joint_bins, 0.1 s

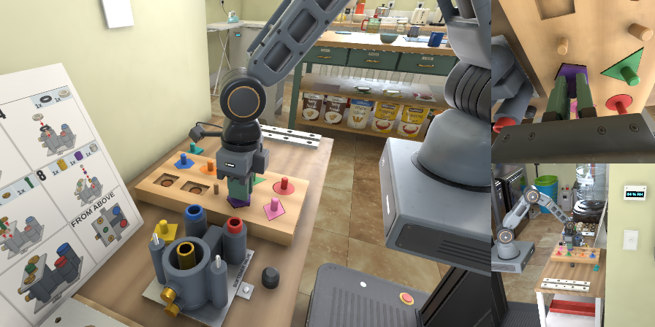R joints -27 34 108 0 38 27, 451 202 63, 0 -1 -100, 1 -100 1, 13. Torso joints 511. Base. Camera 302 573 380, 30 -79 -54, -93 -36 2

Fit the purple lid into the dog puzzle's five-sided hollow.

128 129 128 128 127 128 0 128 128 128 128
